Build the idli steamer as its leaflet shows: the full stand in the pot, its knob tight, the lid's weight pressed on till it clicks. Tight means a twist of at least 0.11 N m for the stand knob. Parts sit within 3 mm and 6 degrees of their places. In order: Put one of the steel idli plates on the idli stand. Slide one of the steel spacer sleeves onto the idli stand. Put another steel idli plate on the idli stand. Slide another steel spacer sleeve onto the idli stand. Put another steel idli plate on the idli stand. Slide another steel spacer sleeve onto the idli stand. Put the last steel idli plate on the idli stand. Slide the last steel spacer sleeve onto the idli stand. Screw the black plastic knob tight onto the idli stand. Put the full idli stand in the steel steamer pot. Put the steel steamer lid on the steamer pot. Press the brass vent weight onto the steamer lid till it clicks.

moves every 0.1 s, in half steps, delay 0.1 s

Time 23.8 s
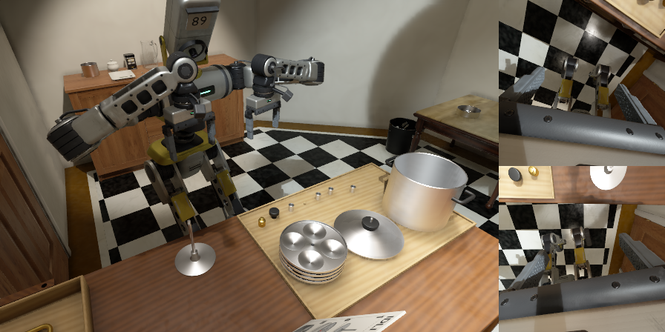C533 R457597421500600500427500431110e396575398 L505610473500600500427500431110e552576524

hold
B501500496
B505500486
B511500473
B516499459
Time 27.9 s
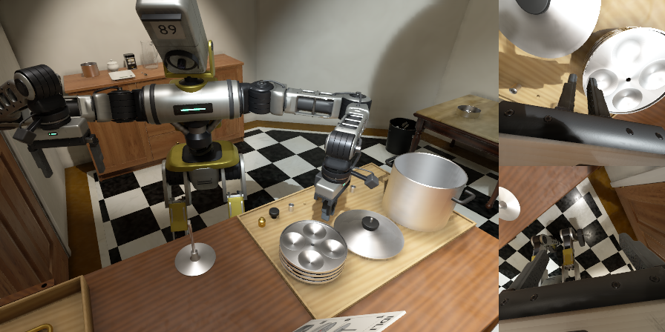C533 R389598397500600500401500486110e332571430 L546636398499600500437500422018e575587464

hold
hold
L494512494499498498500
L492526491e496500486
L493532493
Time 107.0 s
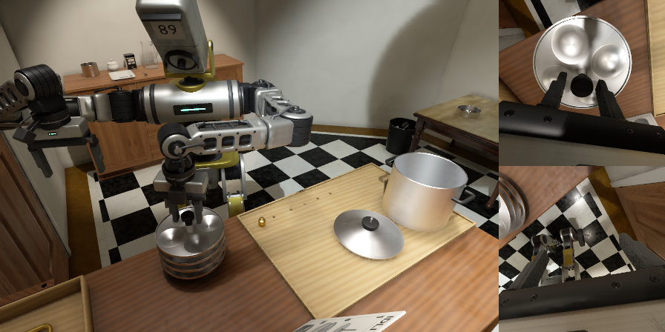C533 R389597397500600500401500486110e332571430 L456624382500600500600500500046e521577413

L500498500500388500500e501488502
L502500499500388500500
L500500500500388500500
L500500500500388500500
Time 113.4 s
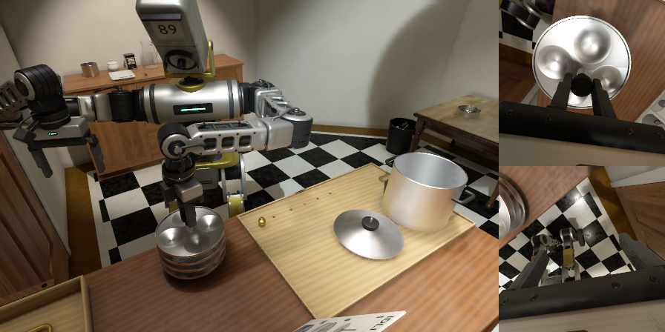C533 R389597397500600500401500486110e332571430 L456624382500600500559500419030e521578413

L500504500500500500516
hold
hold
L500500500500498500500
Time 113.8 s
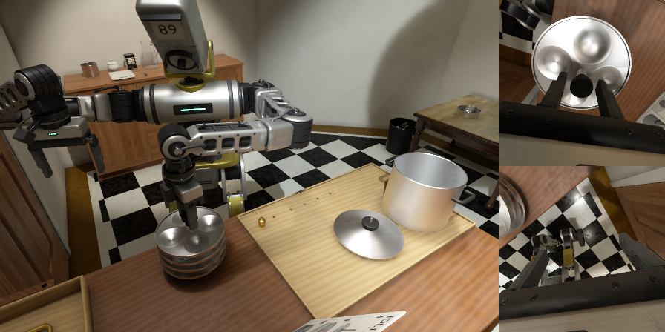C533 R389597397500600500401500486110e332571430 L456624382500600500558500419046e521579413

L500500500500490500500
L499500498500454500500
L499498498500414500500e497494499
L500498500500392500500
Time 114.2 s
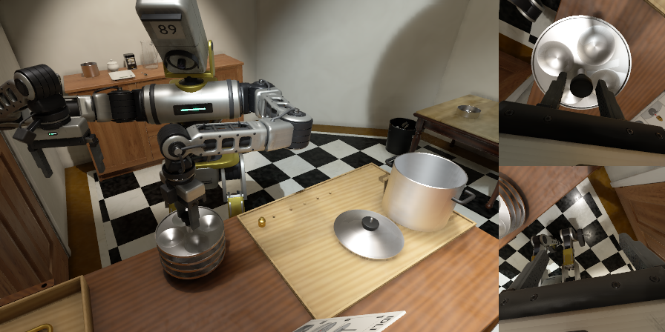C533 R389597397500600500401500486110e332571430 L456624382500600500576500434046e521579413

L500500500500388500500
L500500500500388500500e504494502
L500500500500388500500
L500500500500388500500
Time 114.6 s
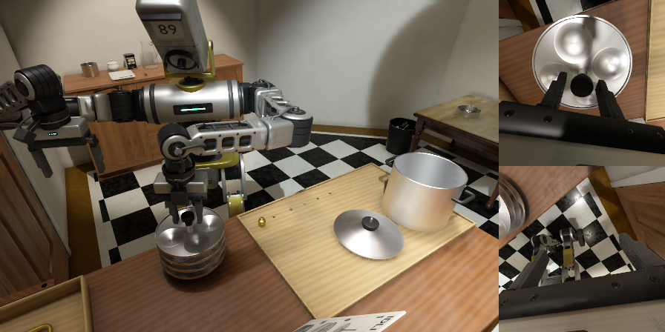C533 R389598397500600500401500486110e332571430 L456624382500600500600500501046e521578413

L500500500500388500500e497492499
L500500500500388500500
L500498500500388500500
L500500500502388499500e498490501
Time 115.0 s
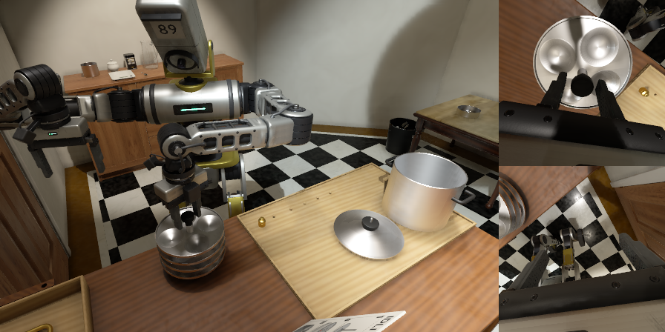C533 R389597397500600500401500486110e332571430 L456624382500600500559500581046e521576413

L500500500502388499500
L500500500500388500500
L500500500500388500500
L500500500500388500500
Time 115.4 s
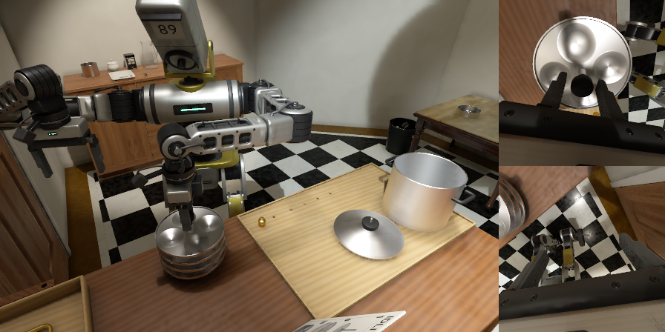C533 R389597397500600500401500486110e332571430 L456624382500600500480500598046e521575414

L500500500500388500500e501490502
L500500500500388500500
L500498500500386500500
L500500500500388500500e498488501
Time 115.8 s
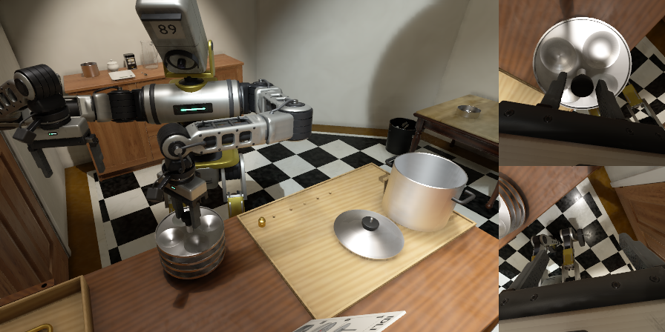C533 R389597397500600500401500486110e332571430 L456624382500600500414500552046e521574414

L500500500500388500500
L500500500500388500500
L500500500500388500500
L500500500500388500500e499486503
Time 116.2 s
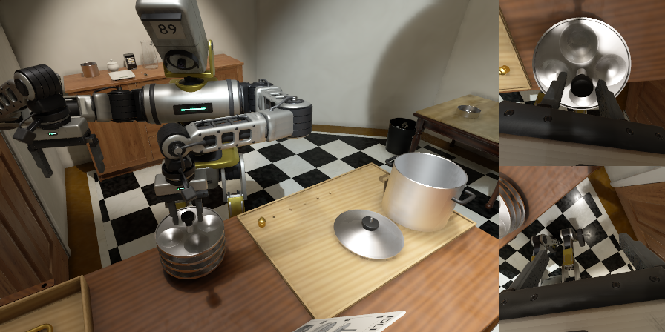C533 R389597397500600500401500486110e332571430 L456624382500600500404500472046e521572414

L500500500500388500500
L500498500500388500500
L500500500500388500500
L500500500500388500500e497484502
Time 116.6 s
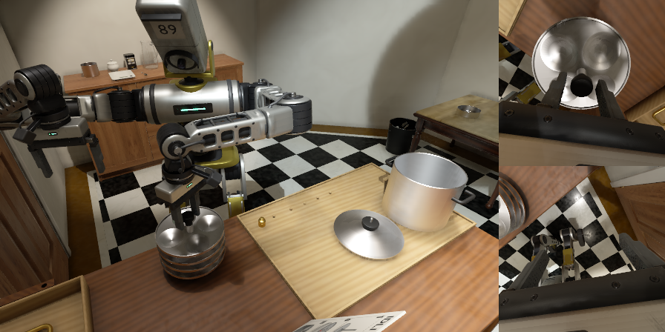C533 R389597397500600500401500486110e332571430 L456624382500600500447500415046e521570414

L500500500500396500500
L500498500500434500500
L500500500500474500500
hold
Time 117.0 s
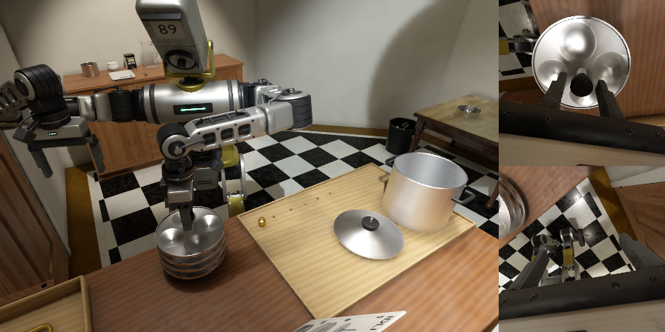C533 R389597397500600500401500486110e332571430 L456624382500600500515500401046e520567415

hold
L500500500500502500460
L500500500500502500460
L500500500500500500468
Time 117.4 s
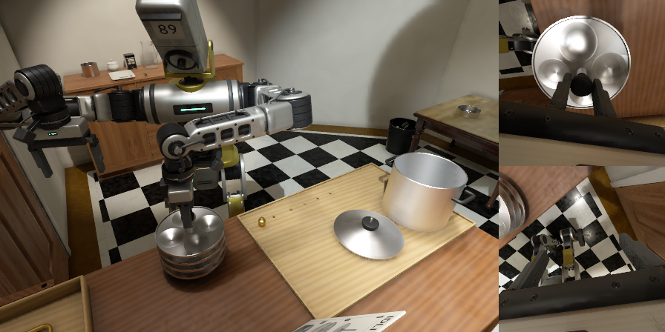C533 R389597397500600500401500486110e332571430 L456624382500600500515500401030e520567415

hold
L500500500500508500500
L500500500500546500500
L500500500500588500500
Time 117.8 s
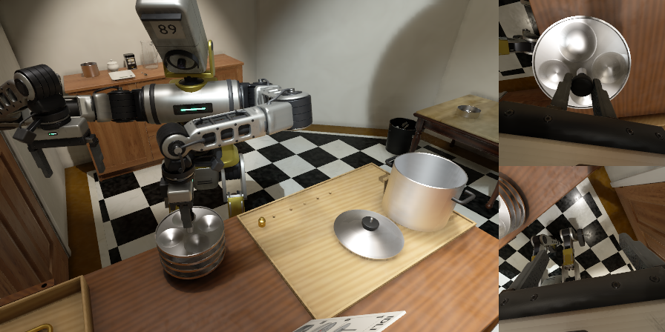C533 R389597397500600500401500486110e332571430 L456624382500600500509500400030e520567415

L500500500500608500500e502508499
L500500500500612500500
L500500500500612500500
L500502500501612502500
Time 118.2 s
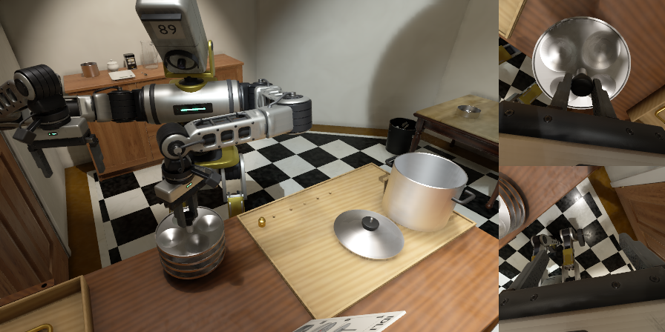C533 R389597397500600500401500486110e332571430 L456624382500600500444500417030e520569414

L500502500501612502500e502508499
L500502500500612500500
L500502500500612500500
L500502500500612500500
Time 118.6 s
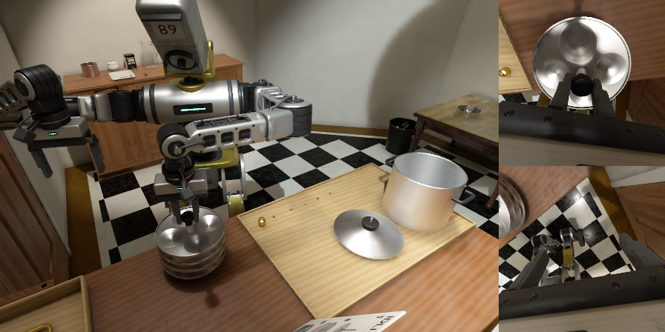C533 R389597397500600500401500486110e332571430 L456624382500600500400500495030e521572414

L500502500500612500500e499506498
L500502500500612500500
L500502500500614500500
L500502500501614502500e499506498
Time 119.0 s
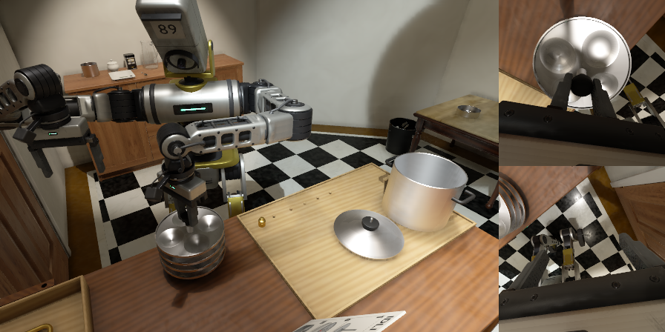C533 R389597397500600500401500486110e332571430 L456624382500600500429500570030e521574414

L500502500501612502500
L500502500500612500500
L500502500500612500500
L500502500500612500500e503504501
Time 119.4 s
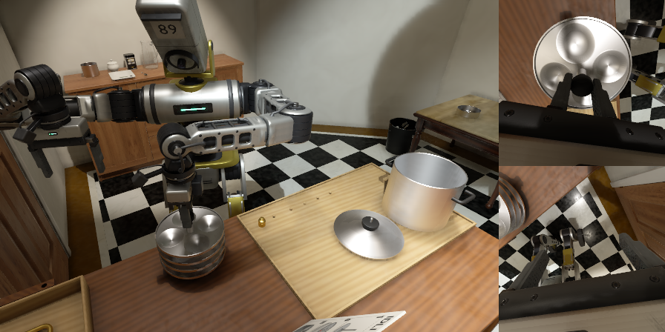C533 R389597397500600500401500486110e332571430 L456624382500600500504500600030e521575414

L500502500500612500500
L500502500500612500500
L500502500500612500500
L500502500500612500500e500502500
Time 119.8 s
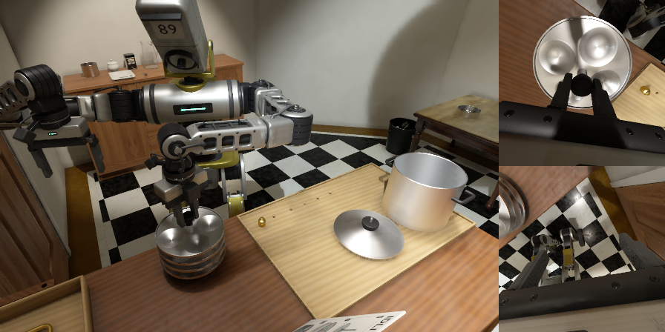C533 R389597397500600500401500486110e332571430 L456624382500600500576500565030e521577413

L500502500500612500500
L500504500500614500500
L500504500500614500500
L500504500500612500500e500502500
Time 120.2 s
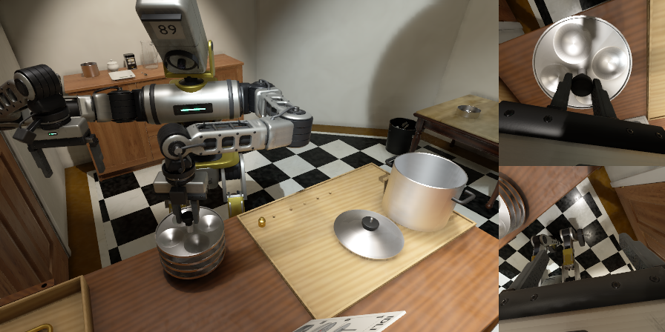C533 R389597397500600500401500486110e332572430 L456624382500600500599500487030e521578413

L500504500500612500500
L500504500500604500500
L500504500500566500500
hold
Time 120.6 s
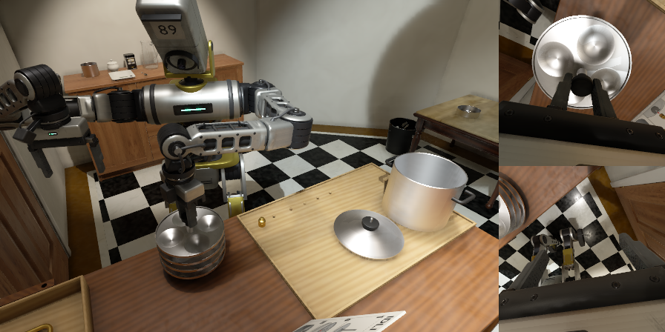C533 R389597397500600500401500486110e332572430 L456624382500600500562500422030e521579413

L500504500500504500500
hold
hold
L500504500500500500516
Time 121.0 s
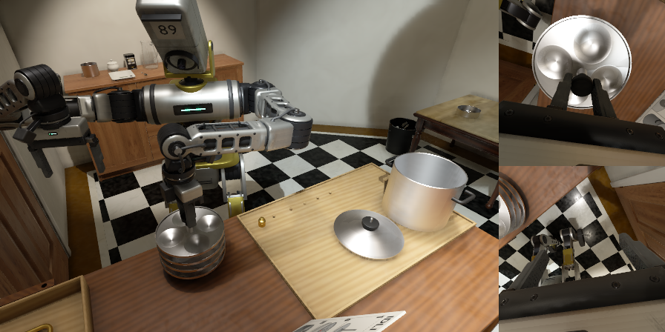C533 R389597397500600500401500486110e332572430 L456624382500600500558500419030e521579413

hold
L500502500500498500500
hold
L500498500500492500500
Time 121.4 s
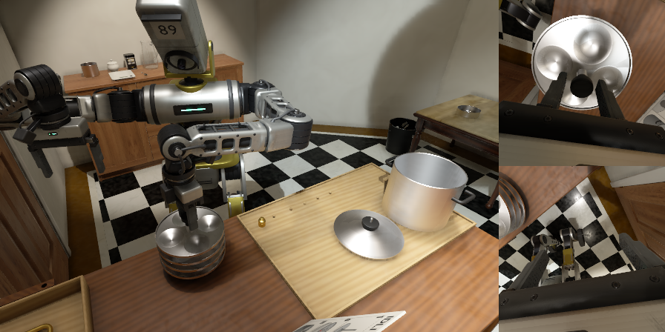C533 R389597397500600500401500486110e332572430 L456625382500600500558500419046e521579413

L500500500500454500500
L500500500500412500500e500494500
L500500500500392500500
L500498500500388500500
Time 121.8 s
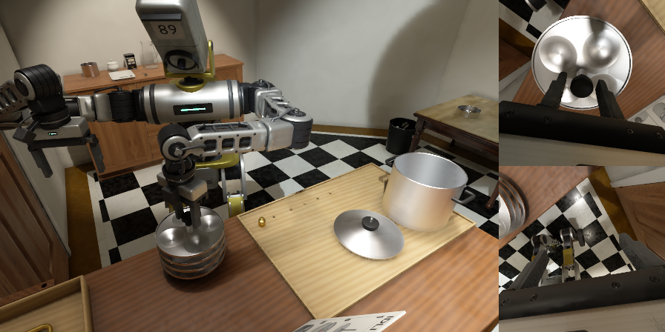C533 R389597397500600500401500486110e332571430 L456624382500600500587500451046e521579413

L500500500500388500500e497492499
L500500500500388500500
L500500500500388500500
L500500500500388500500e497494499
